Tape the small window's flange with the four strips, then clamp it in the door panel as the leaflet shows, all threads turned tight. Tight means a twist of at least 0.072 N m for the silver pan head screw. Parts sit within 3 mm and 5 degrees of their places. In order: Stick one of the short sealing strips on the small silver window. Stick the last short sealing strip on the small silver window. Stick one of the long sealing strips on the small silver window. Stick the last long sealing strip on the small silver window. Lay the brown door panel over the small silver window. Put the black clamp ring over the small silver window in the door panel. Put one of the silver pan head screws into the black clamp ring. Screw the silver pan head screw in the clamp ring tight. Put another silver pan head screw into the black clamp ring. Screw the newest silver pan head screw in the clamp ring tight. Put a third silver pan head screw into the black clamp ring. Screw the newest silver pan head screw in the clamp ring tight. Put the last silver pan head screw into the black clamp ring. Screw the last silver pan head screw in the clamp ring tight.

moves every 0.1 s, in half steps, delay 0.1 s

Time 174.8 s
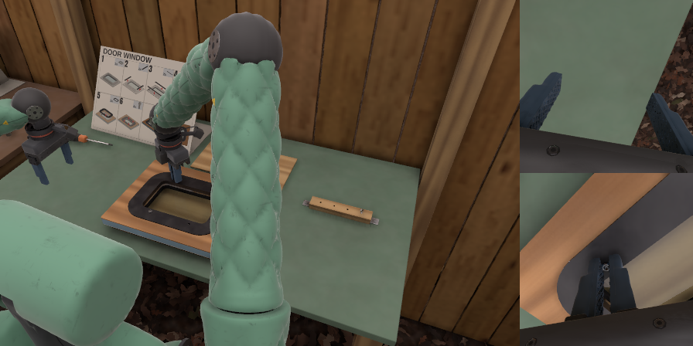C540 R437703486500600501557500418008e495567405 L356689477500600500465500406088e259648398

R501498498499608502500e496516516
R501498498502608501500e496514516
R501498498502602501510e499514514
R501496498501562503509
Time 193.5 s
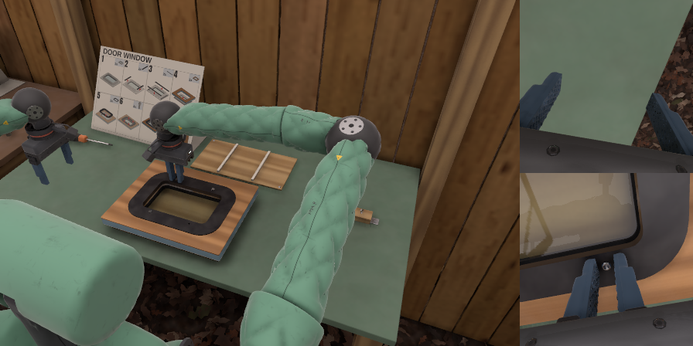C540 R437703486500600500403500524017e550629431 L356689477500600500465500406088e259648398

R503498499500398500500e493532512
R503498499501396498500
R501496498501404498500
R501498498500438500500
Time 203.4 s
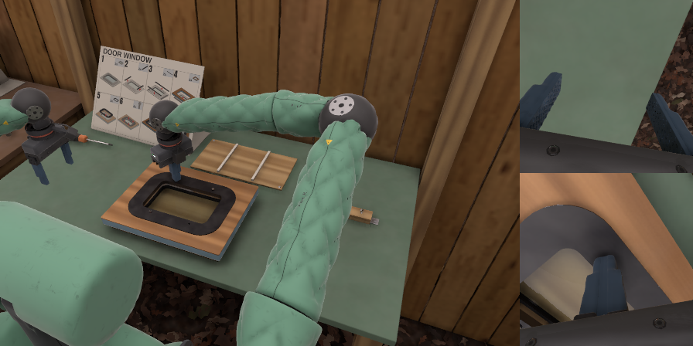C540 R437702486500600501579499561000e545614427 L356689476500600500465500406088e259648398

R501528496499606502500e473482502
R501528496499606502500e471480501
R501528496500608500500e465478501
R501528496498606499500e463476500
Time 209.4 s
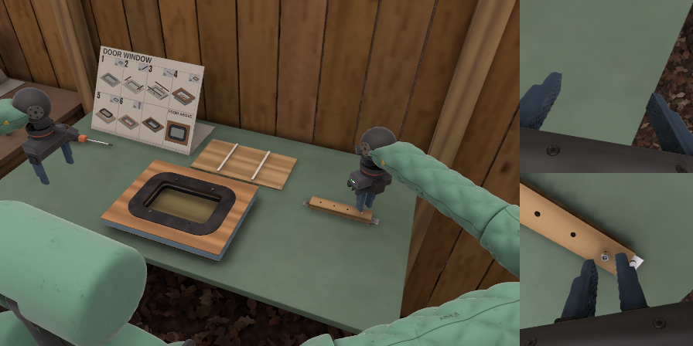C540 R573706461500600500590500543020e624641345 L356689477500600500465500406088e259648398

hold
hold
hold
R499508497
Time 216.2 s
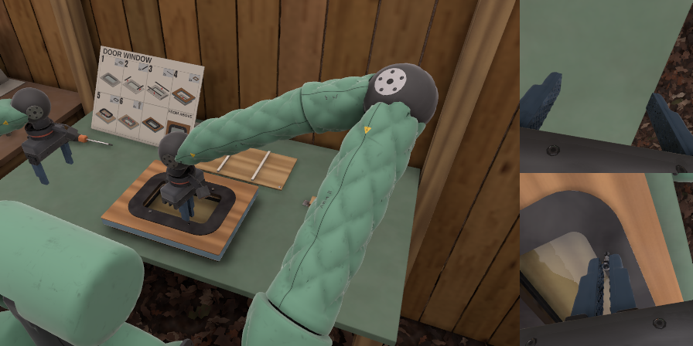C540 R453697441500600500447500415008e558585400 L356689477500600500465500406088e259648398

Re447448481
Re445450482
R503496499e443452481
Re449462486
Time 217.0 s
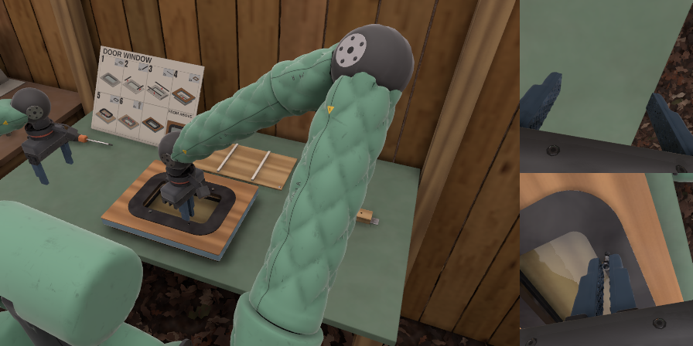C540 R453697441500600500447500415008e542566391 L356689477500600500465500406088e259648398

hold
R499498497500502500500
R499502497500508500500
R501506498500512500500e498516521
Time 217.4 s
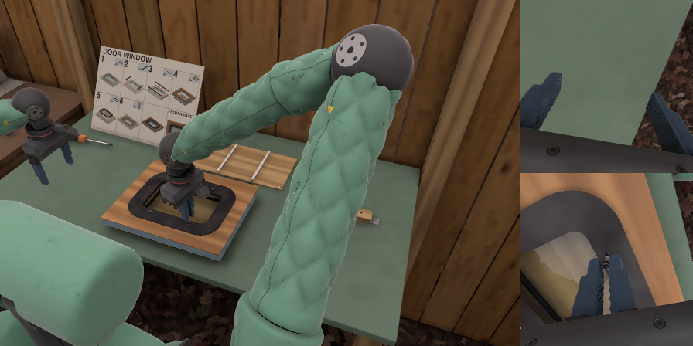C540 R452697441500600500446500416008e541566391 L356689477500600500465500406088e259648398

R501510496e509526525
R501512496499502502500e512530529
R501510498e512528529
R501506498e511528526
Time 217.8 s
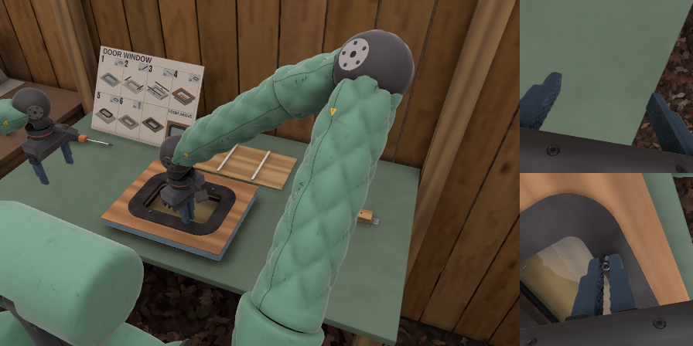C540 R452700441500600500442500419008e543569393 L356689477500600500465500406088e259648398

Re507522520
hold
R501498496
hold
hold
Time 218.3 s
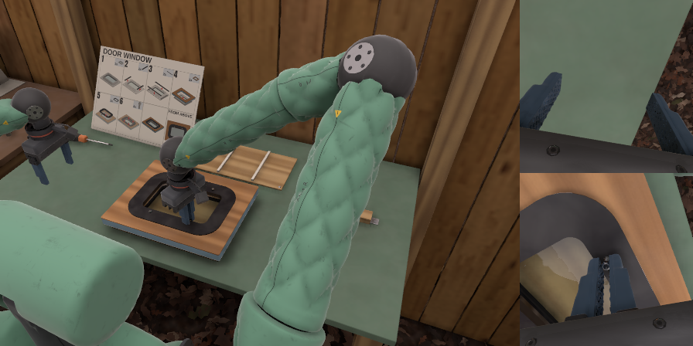C540 R452701441500600500442500419008e545572395 L356689477500600500465500406088e259648398

R501502496e503518519
R501508496e509528525
R501510496e512534529
R501508496500508500500e509528525
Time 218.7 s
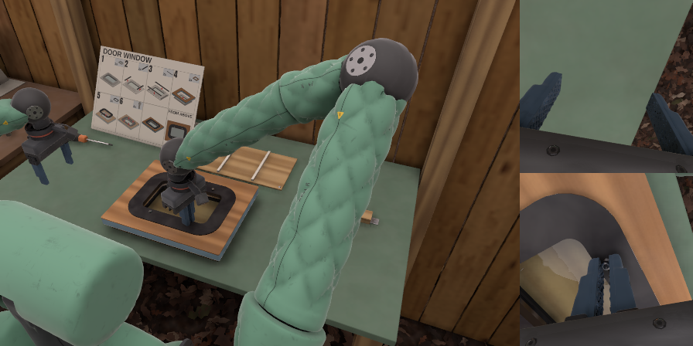C540 R452702441500600500442500419008e546573397 L356689477500600500465500406088e259648398

R501504496500546500500e484500509
R501500496500588500500e454468492
R500500496500606500500e433454484
R500500496500610500500e426450481
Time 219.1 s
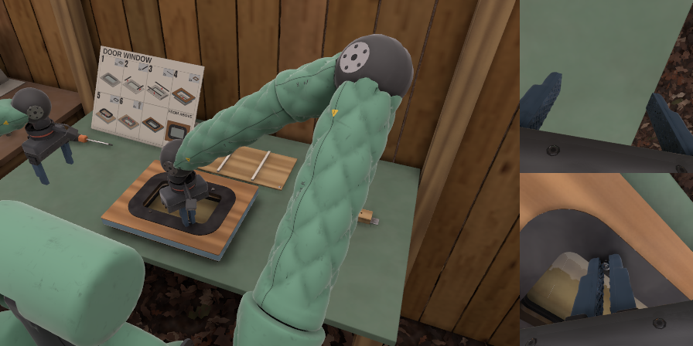C540 R452703441500600500413500452008e544572396 L356689477500600500465500406088e259648398

R501500496499612502500e420452479
R501500496499612502500
R501500496500612500500e408456478
R500500496500610500500e400458475
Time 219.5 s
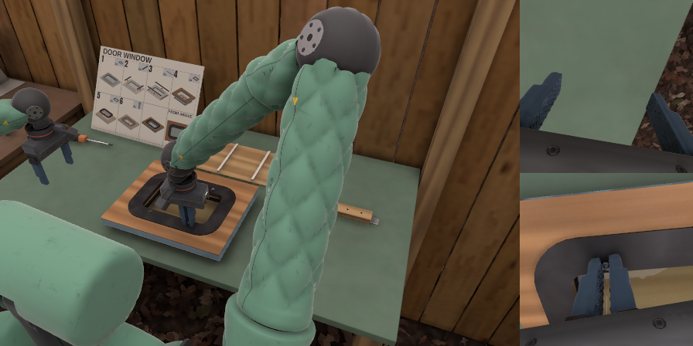C540 R453703441500600500405500532008e528559389 L356689477500600500465500406088e259648398

R500500496500610500500
R501500498500610500500e430482487
R501500498500610500500e465496501
R501500498502608501500e489506511
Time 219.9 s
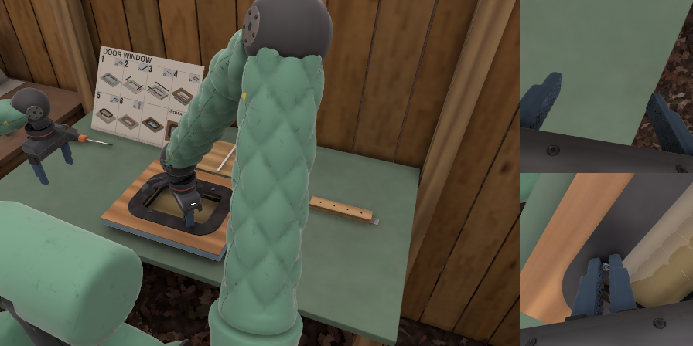C540 R453703441501600500460501592008e509551382 L356689477500600500465500406088e259648398

R501500498501608503500e499508514
R501500498501608503500e498508516
R501500498500610500500e496508516
R499500497500610500500e496508516
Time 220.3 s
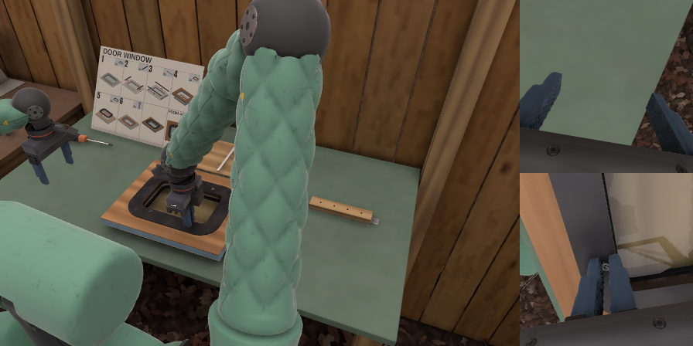C540 R453703441500600500541500591008e509550381 L356689477500600500465500406088e259648398

R499500497500610500500e496508516
R499500497502608501500e498508516
R499500497502610501500e499508514
R499500497499612502500e499510514
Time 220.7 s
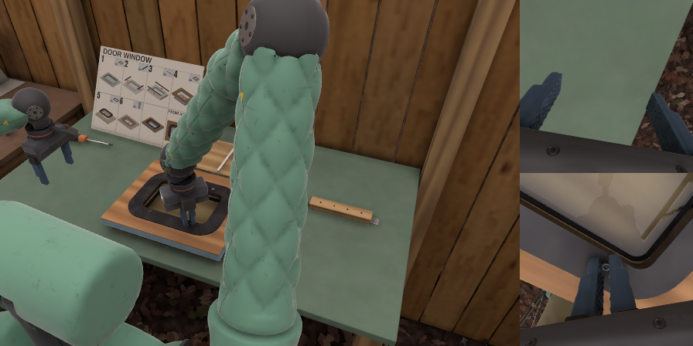C540 R453703441501600500595499531008e508550381 L356689477500600500465500406088e259648398

R499500497499608502500e498510516
R499500497500608500500e500508517
R499500497502610501500e500508517
R499500497501610503500e500508515
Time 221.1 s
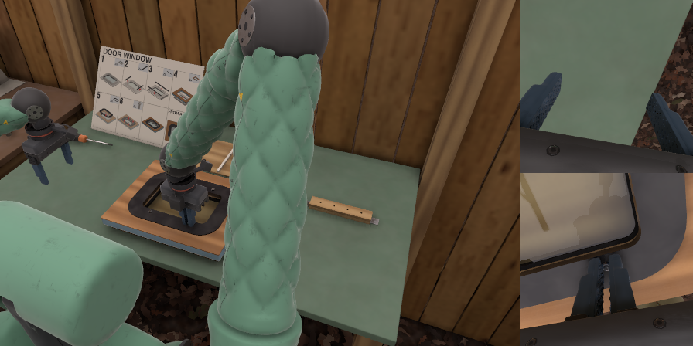C540 R453703441501600500587499451008e508550381 L356689477500600500465500406088e259648398

R499500497499610502500e498510516
R499500497499610502500e500510517
R499500497499610502500e500510517
R501500498499600502510e500510517
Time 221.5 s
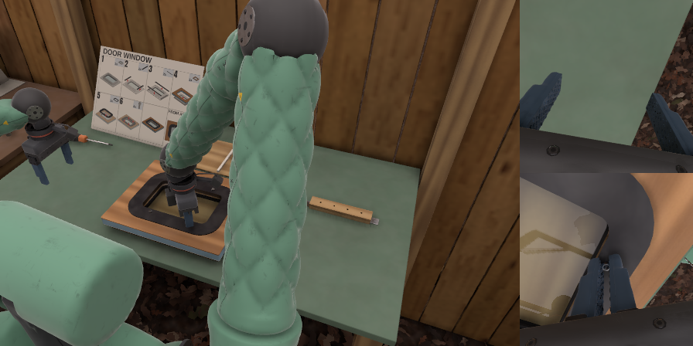C540 R453703441500600500523500403008e508550381 L356689477500600500465500406088e259648398

R501496498500564500509e503510514
R501494498500524500500
R501494498
hold
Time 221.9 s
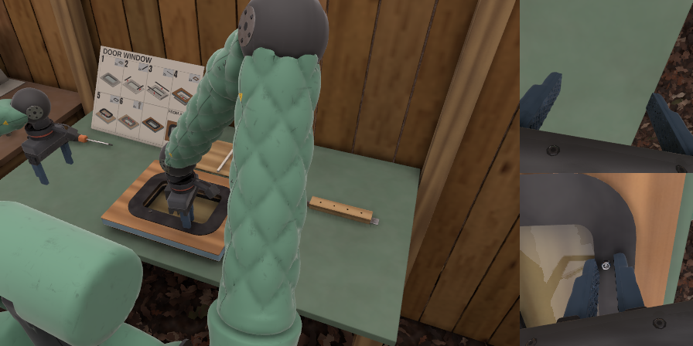C540 R452703441500600500484500401017e508550381 L356689477500600500465500406088e259648398

hold
hold
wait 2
R501496496502456501500
R503496497502412501500
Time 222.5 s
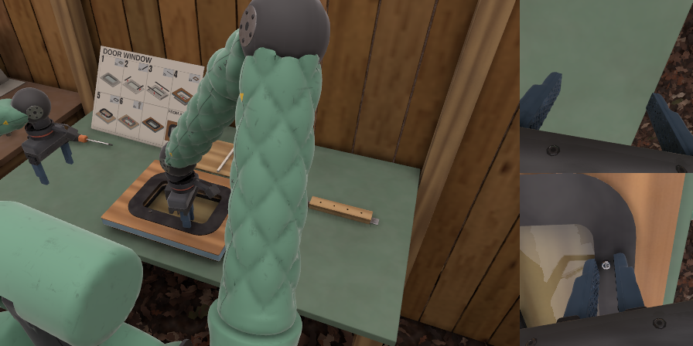C540 R452703441500600500484500401017e509550381 L356689477500600500465500406088e259648398

R505498498500398500500
R503500499500398500500
R501498498500396500500
R501498498500398500500
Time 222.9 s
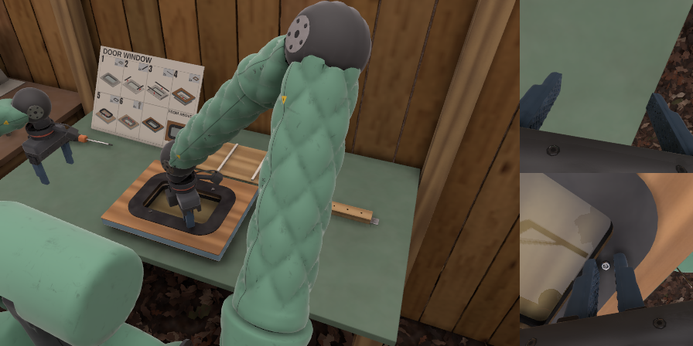C540 R453702441500600500553500415017e526558388 L356689477500600500465500406088e259648398

R500498496500398500500
R501498496500400500500
R501498498500398500500
R501500498500398500500e549562539
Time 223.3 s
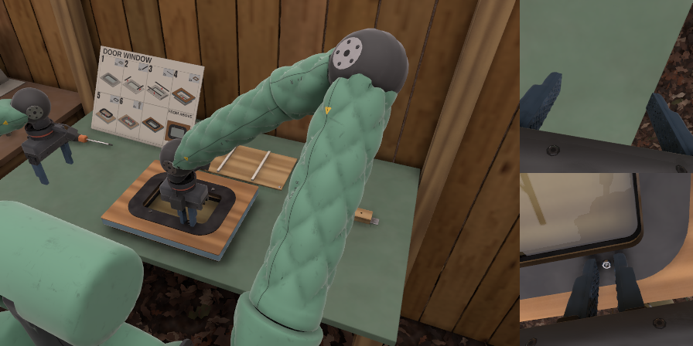C540 R452702441500600500597500477017e543571395 L356689477500600500465500406088e259648398

R501500496500398500500
R501498496500398500500
R501498498500398500500e537558532
R503498499500398500500
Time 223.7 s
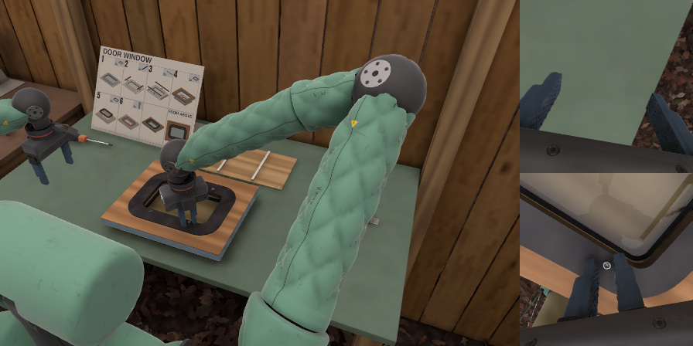C540 R452702441500600500585500553017e554583401 L356689477500600500465500406088e259648398

R501498496500396500500e530554527
R501500496500396500500
R501498498500396500500e523552524
R501498498500398500500
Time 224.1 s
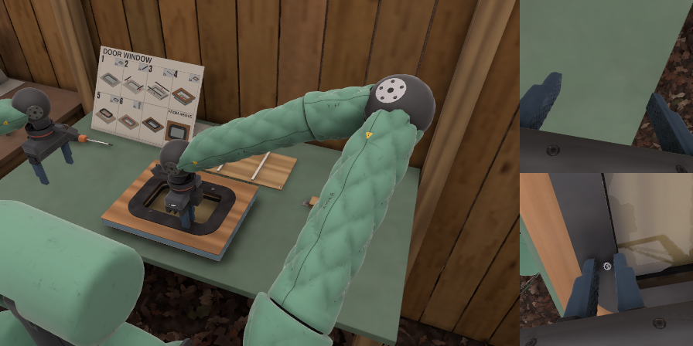C540 R452702441500600500523500597017e562594406 L356689477500600500465500406088e259648398

R501498498500394500500e520548521
R503498497500398500500
R501498496500398500500e513546520
R501498498500396500500
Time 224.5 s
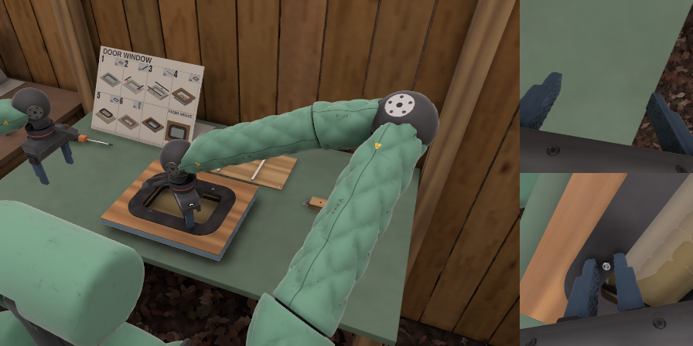C540 R453702441500600501448500586017e567603408 L356689477500600500465500406088e259648398

R501498498500398500500e510542519
R501498496498398499500
R501498498500396500500e507538516
R501500498500398500500
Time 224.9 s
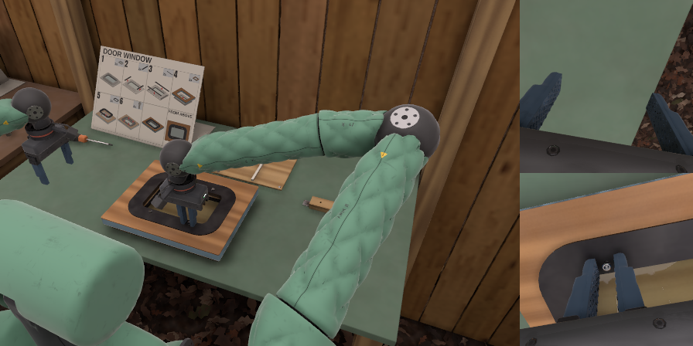C540 R452702441500600500403500523017e570612411 L356689477500600500465500406088e259648398

R501496496500398500500e505538515
R501498496500404500500
R503498499500442500500
R503498499500480500500
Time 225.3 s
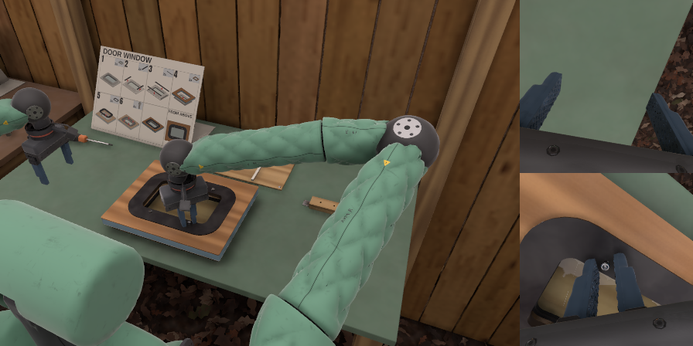C540 R452702441500600500414500449017e572618413 L356689477500600500465500406088e259648398

R501496498
R501498498500500500483
R501498498
hold
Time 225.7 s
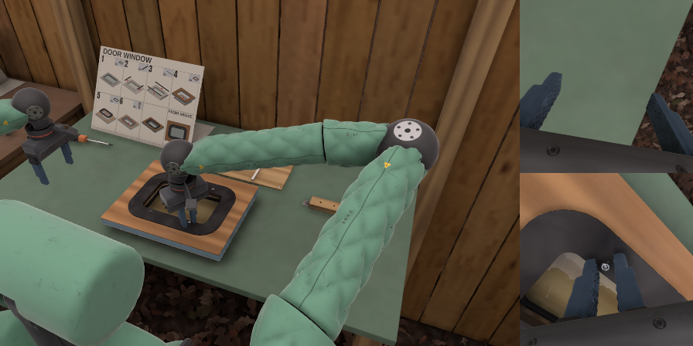C540 R452702441500600500419500442017e573620413 L356689477500600500465500406088e259648398

hold
hold
hold
R501498496500542500500e491488501
R501498496500584500500
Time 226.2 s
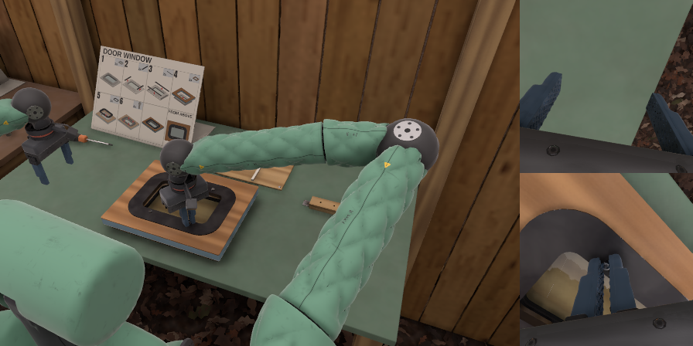C540 R453703441500600500419500442008e572620413 L356689477500600500465500406088e259648398

R500498496500598500500e488474497
R501498496500600500500
R501498496500600500500e484472496
R501498496500600500500
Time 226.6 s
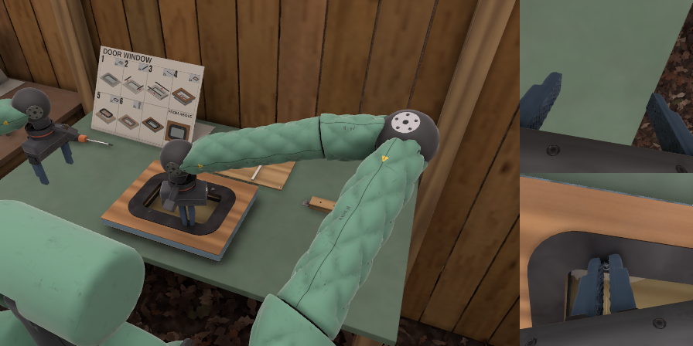C540 R453703441500600500400500506008e570613412 L356689477500600500465500406088e259648398

R501498496502600501500e482470497
R501498496502598501500
R501498496499598502500e480470496
R501498496499600502500
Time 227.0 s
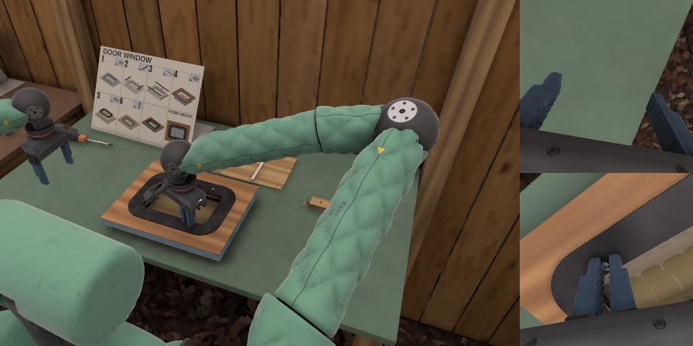C540 R453703441500600501431500573008e568605410 L356689477500600500465500406088e259648398

R501498496500598500500e476468495
R501498496500600500500
R501498496500598500500e473466493
R501498496500598500500
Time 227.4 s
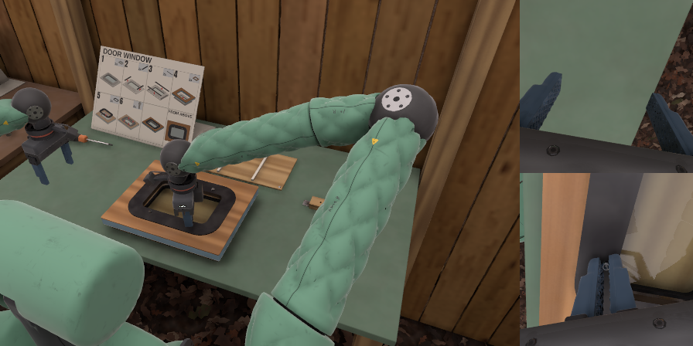C540 R453703441500600500501500600008e563597407 L356689477500600500465500406088e259648398

R501498496500598500500e466462493
R501498496500596500500
R501496496500598500500e461458491
R501496496500600500500
